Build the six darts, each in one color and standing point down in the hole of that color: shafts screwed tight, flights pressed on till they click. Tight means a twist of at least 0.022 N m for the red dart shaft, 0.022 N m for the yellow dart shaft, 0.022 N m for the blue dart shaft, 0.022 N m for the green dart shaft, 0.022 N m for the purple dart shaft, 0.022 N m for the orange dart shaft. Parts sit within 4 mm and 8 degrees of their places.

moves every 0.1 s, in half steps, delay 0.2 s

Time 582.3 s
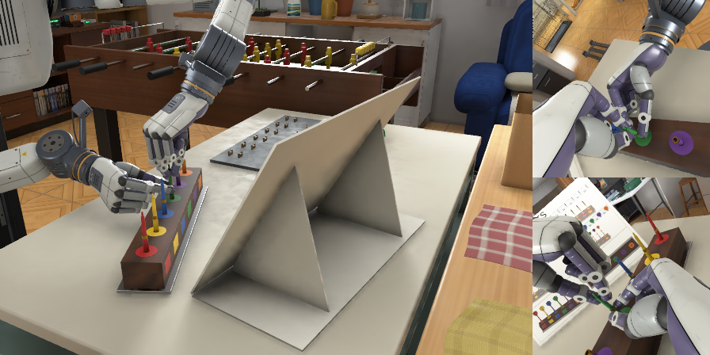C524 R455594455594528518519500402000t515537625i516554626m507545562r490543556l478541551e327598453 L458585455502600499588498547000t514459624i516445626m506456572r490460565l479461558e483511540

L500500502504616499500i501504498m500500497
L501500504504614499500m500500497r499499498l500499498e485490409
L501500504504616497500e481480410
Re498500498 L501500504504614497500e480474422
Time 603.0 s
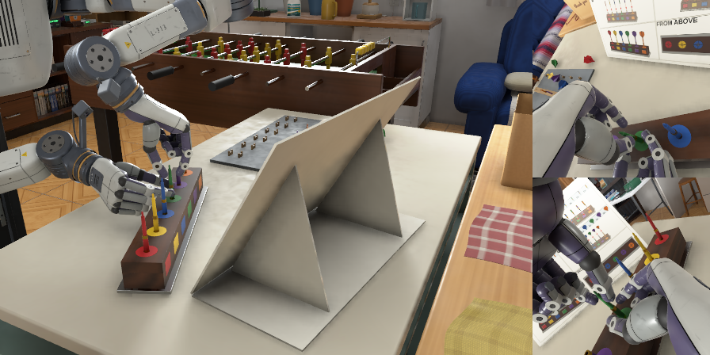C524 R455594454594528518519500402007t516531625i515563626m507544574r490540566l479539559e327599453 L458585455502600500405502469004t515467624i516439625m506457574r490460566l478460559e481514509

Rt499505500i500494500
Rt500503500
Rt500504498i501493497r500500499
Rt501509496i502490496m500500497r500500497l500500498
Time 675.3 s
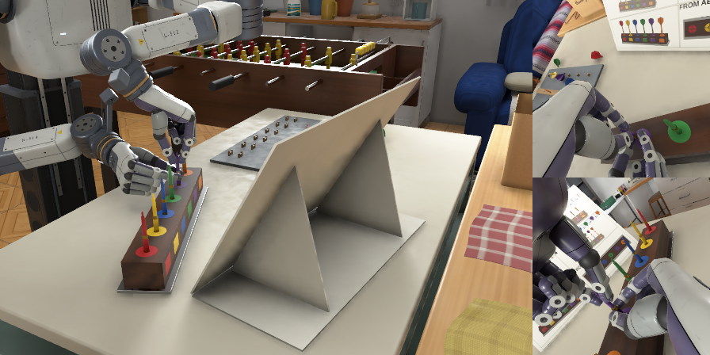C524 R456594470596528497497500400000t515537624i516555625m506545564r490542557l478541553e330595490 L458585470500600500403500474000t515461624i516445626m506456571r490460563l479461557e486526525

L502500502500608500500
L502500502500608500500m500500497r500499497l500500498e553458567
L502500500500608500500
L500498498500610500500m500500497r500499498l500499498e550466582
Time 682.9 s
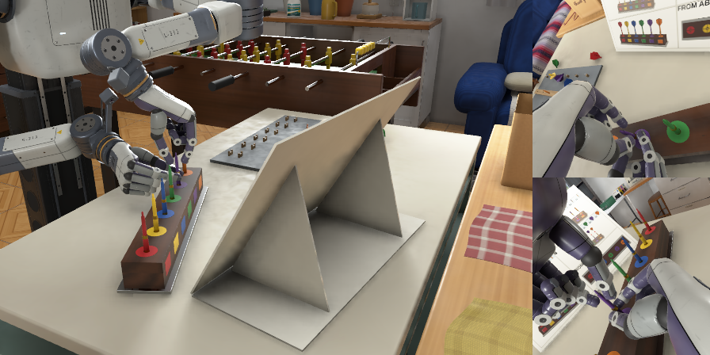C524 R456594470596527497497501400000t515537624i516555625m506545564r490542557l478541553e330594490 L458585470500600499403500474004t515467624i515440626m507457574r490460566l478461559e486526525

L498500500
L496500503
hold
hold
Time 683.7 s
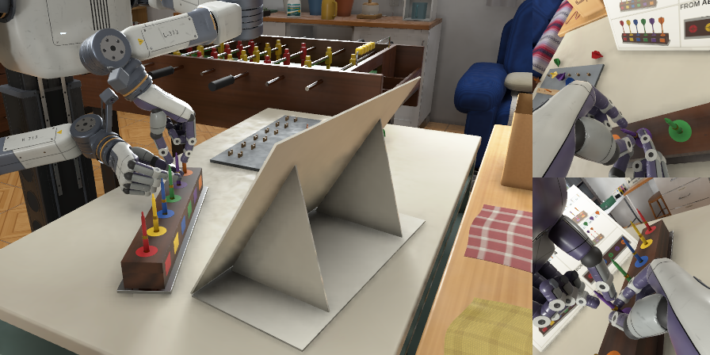C524 R456594470596528497497501400000t515537624i516555625m506545564r490542557l478541553e330594490 L458585471500600499403500474004t515467624i515440626m507457574r490460566l478461559e486526525

Lt500496500i501506499
Lt500498499i500503499
Lt500494498i501507498m500500499r500500498l501500499
Lt501491497i502509497m500500497r500500497l501499497
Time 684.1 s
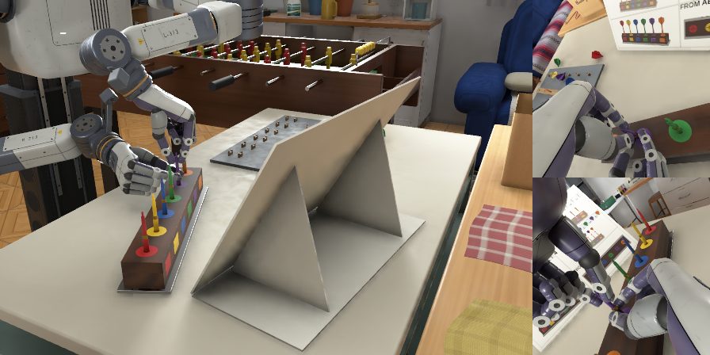C524 R456594470596528497497500400000t515537624i516555625m506545564r490542557l478541553e330594490 L458585471500600500404500474000t515463625i516445626m507457574r490460566l478461559e486526525

Li502509497
Rt502508498 L500500500500508500500t501490497i501510496m500500497r500500497l501499497e502488500
L500500498500542500500m500500497r500500497l501499498e519462512
L502500498500582500500m500500497l500500498
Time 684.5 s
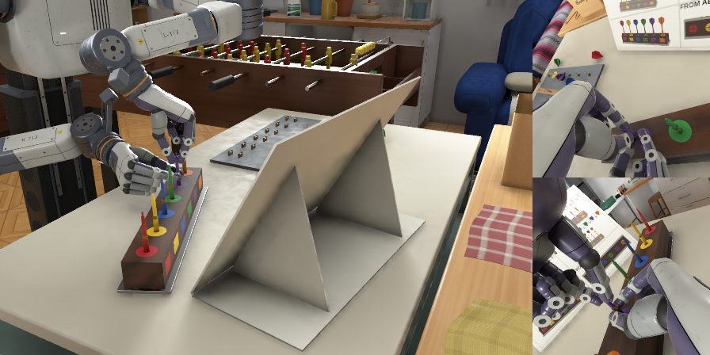C524 R456594470596528497497501400000t515537624i516555625m506545564r490542557l478541553e330594490 L458585471500600500403500474000t515462624i517446626m507457571r490460563l479460557e486526525

L502500500500602500500m500500497r500500497l500500498
L502500502500608500500t501490497m500500497l500500498e551452561
L500500502500608500500m500500497r500499497l500499498
L500500500500608500500
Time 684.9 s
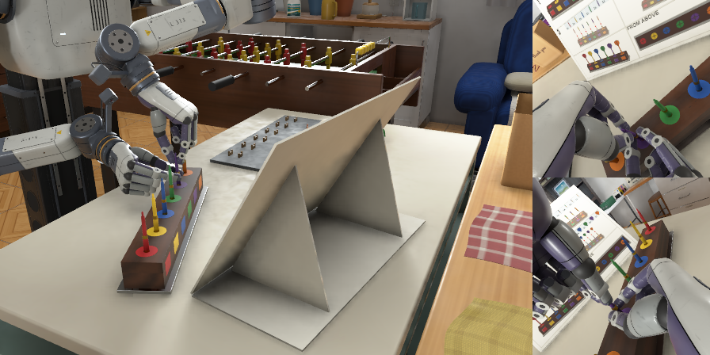C524 R456594470596527497497501400000t516537625i516555625m506545564r490542557l478541553e330595490 L458585470500600500405500531000t515462624i516447625m507456568r490460560l479460554e492518531

L500500500500608502500m500500497r500499498l500499498e546472582
L500500500500608502500e539468580
L500500500500608502500m500499498r500499498e528460568
L500500500500604502500
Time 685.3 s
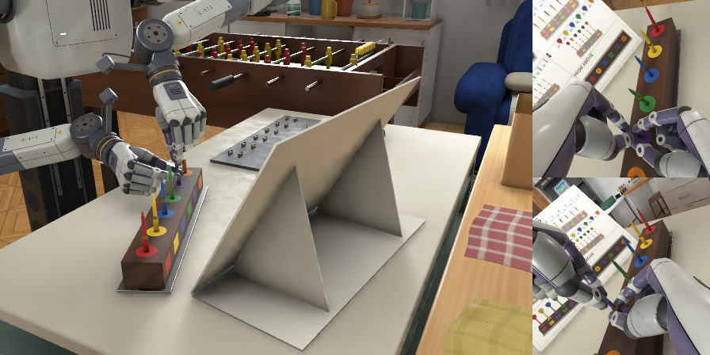C524 R456594470596527497497500400000t516537625i516555625m506545564r490542557l478541553e330595490 L458585470501600500453500588000t515461624i516446625m507456564r490459558l478459552e502510545

L502500498498582502500e503450522
L502500498498556502500
L500500498498542502500
L500500500500542502500
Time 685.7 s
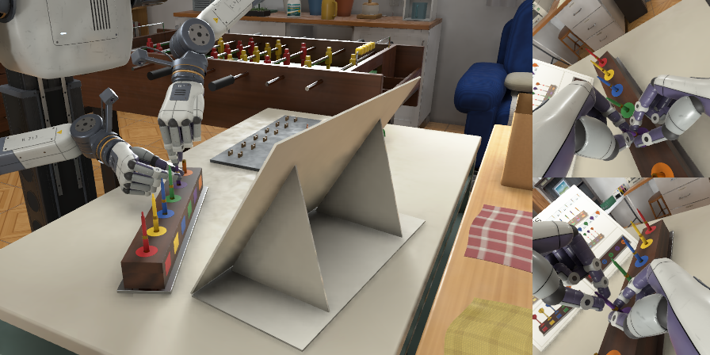C524 R456594470596528497497500400000t515536625i516555625m506545564r490542557l478541553e330594490 L458585470501600500517500599000t515461624i516446626m507455563r490458556l478459551e505501555

L502500500500540500500
L501500496500542498500e510528508
L500500498500546500500e525582523
L502502502500550502500e526606529
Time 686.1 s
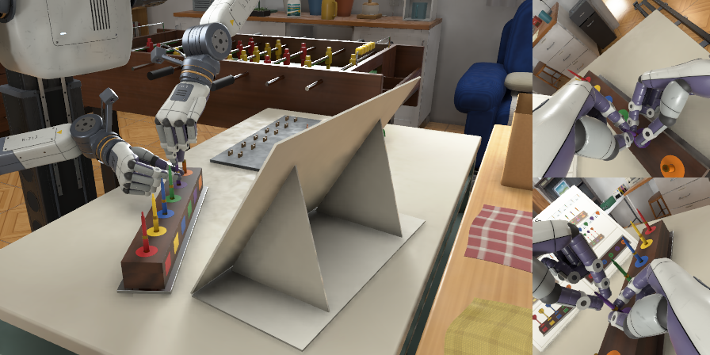C524 R456594470596527497497500400000t516536625i516555625m506545564r490542557l478541553e330594490 L458585470501600500544500590000t515461624i516446626m507455563r490458556l478459551e502493552

Rt500508498i501494498 L500500502500552500500e516602517
L498500500500560500500e503602504
Re501500496 L498500498500582500500
L500502500500600500500e473564446
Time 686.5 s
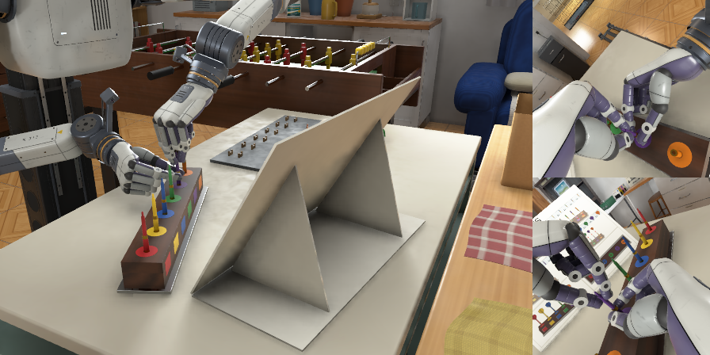C524 R456594470596528497497500400000t516536625i516554625m506545564r490542557l478541553e330594490 L458585470500600500573500569000t515461624i516446626m507455563r490458556l478459551e507511557

L500500498500608500500
L498502500500608500500
L498500500500608498500e446502407
L498500500500608498500
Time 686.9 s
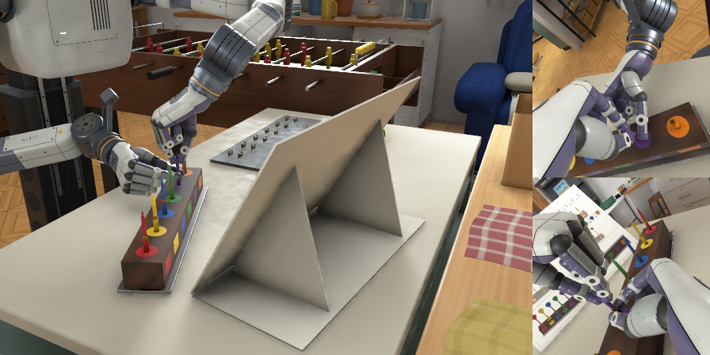C524 R457594470596528497497500400000t515536625i516554625m506545564r490542557l478541553e330594489 L458585470500600500599500515000t515461624i516446626m507455563r490458556l478459551e502525548

L500500500501608496500e439480415
L500500502501608496500
L502498500501608496500
L500500500502608498500e449478451
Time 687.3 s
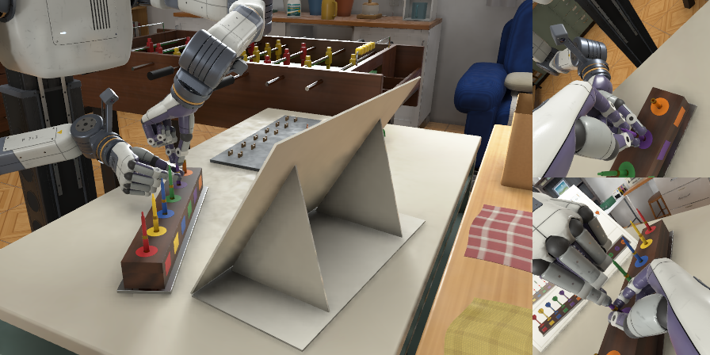C524 R456594470596527497496500400000t515536625i516555625m506545564r490542557l478541553e330594489 L457585470499600499576500435000t515461624i516446626m507455563r490458556l478459551e491525530

L500500502500608498500
L502498502499588496500e478494480
L502500500500548498500
hold
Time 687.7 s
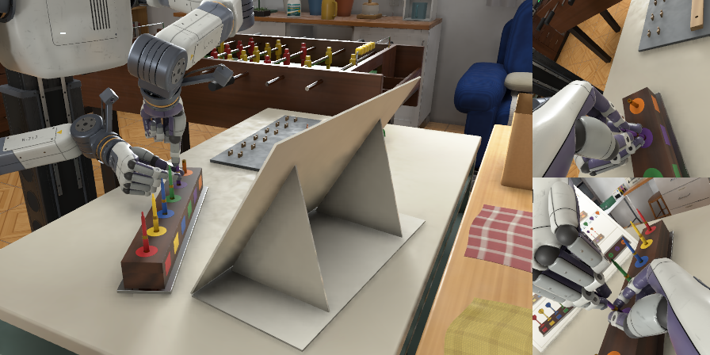C524 R456594470596527497497501400000t515536625i516555625m506545564r490542557l478541553e330594489 L457585470499600499509499400000t515461624i516446626m507455563r490458556l478459551e481521520

Rt500509497
hold
L500498500500500498500t501495498i501506498r500499500
Lt500499500i500501500r500500499
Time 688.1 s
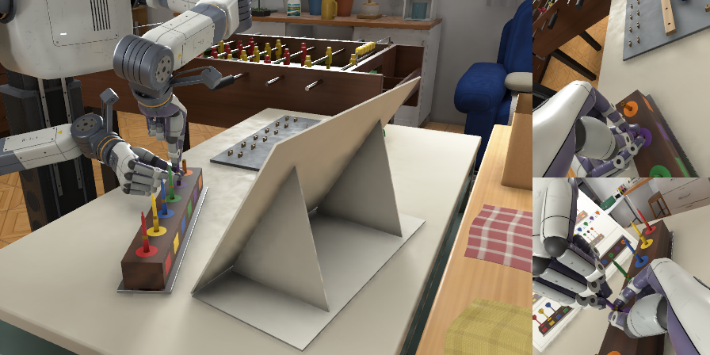C524 R457594470596528497497501400000t516537625i516555625m506545564r490542557l478541553e331595489 L457585470499600500497499400000t515461624i516446626m507455563r490458556l478459551e480522519

L500500500t500502500i500498500r500501500
Lt500504500i499496500r500501500
Lt500504500i499495500
hold
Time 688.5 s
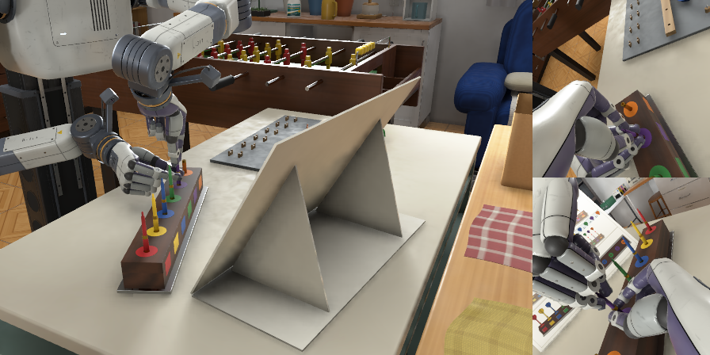C524 R457594470596528497497500400000t515537625i516555625m506545564r490542557l478541553e331595489 L457585470500600499497499400000t515463625i516445626m507455563r490458556l478459551e480522519

Li500497500m500500503r500501502l500500502
Lm500500505r500501506l500501503
Lm500503506r500500505l501502506
Lm500501506r500500504
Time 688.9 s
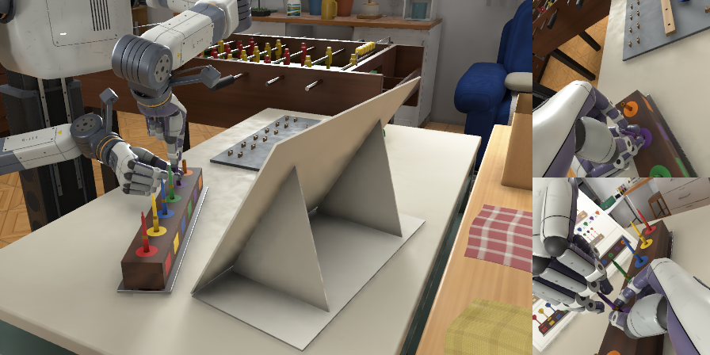C524 R456594470596528497497501400000t515537625i516555625m506545564r490542557l478541553e330595489 L457585470500600499497499400004t515467625i516440626m507455564r490459557l478459552e480522519

L500500500500480500500m499499504r500500502l500500503
L500500500500438500500m499499504r500500502l500500502
L502500500500404500500r500500502l500500502
L502500500500390502500m500500502r500500502l501501502e541522542
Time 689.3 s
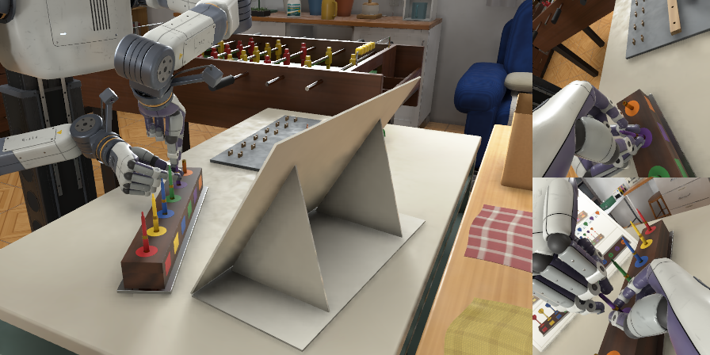C524 R456594470596527497497501400000t515537625i516555625m506545564r490542557l478541553e330595489 L457585470500600499507499400004t515467625i516440626m506456571r490460563l478460557e480522519

L502500500500388502500m500500502r500500502
L500500500500388500500r500500502
L500500500498386500500m500500501e561518579
L502500500498386502500
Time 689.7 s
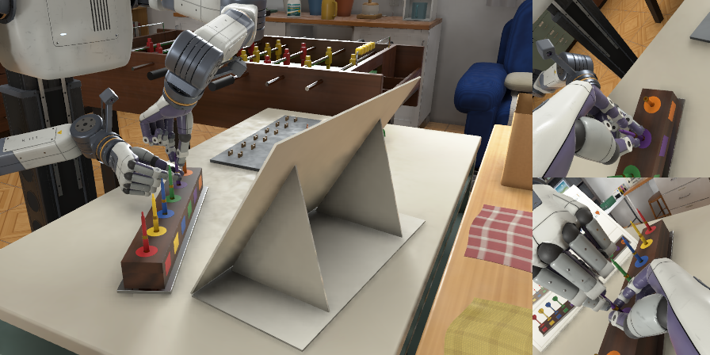C524 R456594470596528497497501400000t515537625i516555625m506545564r490542557l478541553e330595489 L457585470500600500574500433004t515467625i516440626m506456574r490460565l479461559e487527526

L502500500498388502500e556510593
L500500500498388500500
L500500500498392500500e545488589
L500500500498400502500
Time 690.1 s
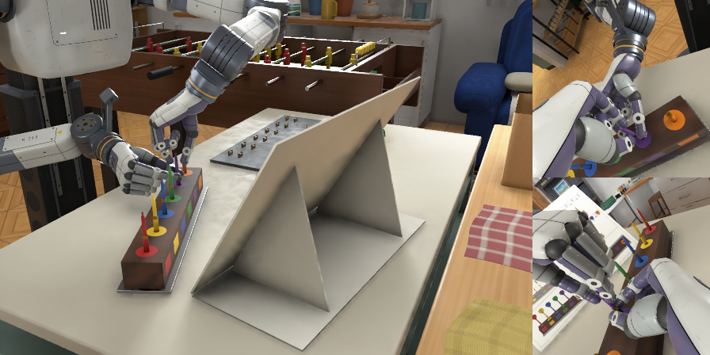C524 R456594470596528497497500400000t515537625i516555625m506545564r490542557l478541553e330594489 L458585470501600501600499508004t515467625i516440626m506456575r490460566l479461559e499531544

L500498500498406500500
L498498500498414500500
L498498502498420500500
L498500502498422500500e506494521
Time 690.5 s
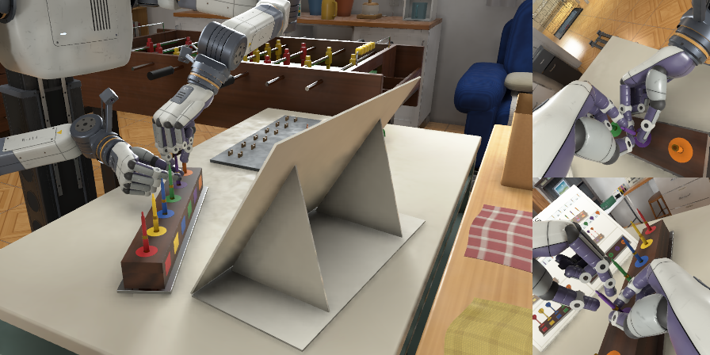C524 R456594470596528497497500400000t515537625i516555625m506545564r490542557l478541553e330595489 L458585470501600501571499571004t515467625i516440626m506456575r490460566l479461559e506527559

L500500502498422500500
L500502500500420500500
L500500500500414500500
L498500498500402500500
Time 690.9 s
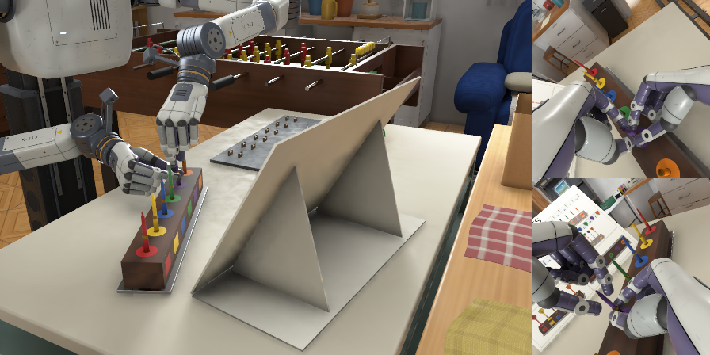C524 R456594470596527497497500400000t515537625i516555625m506545564r490542557l478541553e330594489 L458585470500600500523500597004t515467625i516440626m506456575r490460566l479461559e508525563

L500500498500392500500e471540441
L500500498500388498500
L500498500500404498500
L498500500500446498500
